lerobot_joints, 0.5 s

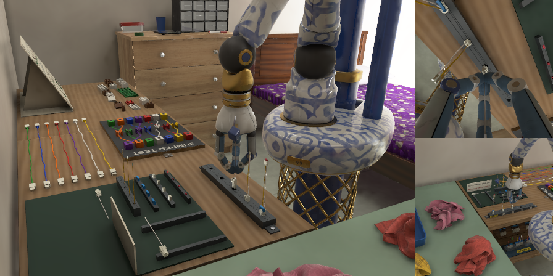R joints -24 24 -38 129 26 36 61, 395 -53 71, -3 1 -100, -7 -100 -1, 0, tips 0 -7 147, 7 4 147, -6 4 146. Torso joints 480. Camera 1073 298 430, -79 -50 -36, -54 84 1
{"j1.pos": -23.8, "j2.pos": 24.3, "j3.pos": -37.6, "j4.pos": 129.1, "j5.pos": 25.8, "j6.pos": 35.9, "j7.pos": 61.1, "grip.pos": 0, "thumb_x.pos": 0.0, "thumb_y.pos": -6.6, "thumb_z.pos": 146.6, "index_x.pos": 6.6, "index_y.pos": 4.1, "index_z.pos": 146.6, "middle_x.pos": -5.6, "middle_y.pos": 4.1, "middle_z.pos": 146.4, "t1.pos": 480.1}

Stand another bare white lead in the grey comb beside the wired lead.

{"j1.pos": -23.1, "j2.pos": 25.0, "j3.pos": -37.0, "j4.pos": 129.1, "j5.pos": 26.5, "j6.pos": 35.3, "j7.pos": 60.3, "grip.pos": 0, "thumb_x.pos": 0.0, "thumb_y.pos": -4.3, "thumb_z.pos": 145.5, "index_x.pos": 2.6, "index_y.pos": 2.2, "index_z.pos": 143.6, "middle_x.pos": -2.6, "middle_y.pos": 1.1, "middle_z.pos": 144.4, "t1.pos": 480.1}
